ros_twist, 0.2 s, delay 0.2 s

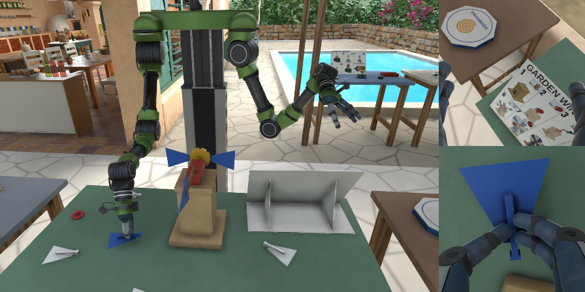R 700 -168 75, 3 -4 -100, -94 -35 -2, 2, tips 0 -9 144, 12 10 146, -12 10 146. L 380 633 410, 54 50 -68, 72 -69 6, 126, tips 0 75 145, 12 -74 147, -12 -74 147. Base. Camera 1417 260 797, -89 -11 -44, -11 99 -2

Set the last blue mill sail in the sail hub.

right_twist: {linear: {x: -0.188, y: -0.027, z: 0.102}, angular: {x: -0.23, y: -0.38, z: 0.27}}
right_gripper: {position: 0.000}
right_thumb: {thumb_x: 0.000, thumb_y: 0.000, thumb_z: 0.000}
right_index: {index_x: 0.000, index_y: 0.000, index_z: 0.000}
right_middle: {middle_x: 0.000, middle_y: 0.000, middle_z: 0.000}
left_twist: {linear: {x: 0.000, y: 0.000, z: 0.000}, angular: {x: 0.00, y: 0.00, z: 0.00}}
left_gripper: {position: 0.126}
left_thumb: {thumb_x: 0.000, thumb_y: 0.000, thumb_z: 0.000}
left_index: {index_x: 0.000, index_y: 0.000, index_z: 0.000}
left_middle: {middle_x: 0.000, middle_y: 0.000, middle_z: 0.000}
cmd_vel: {linear: {x: 0.000, y: 0.000}, angular: {z: 0.00}}
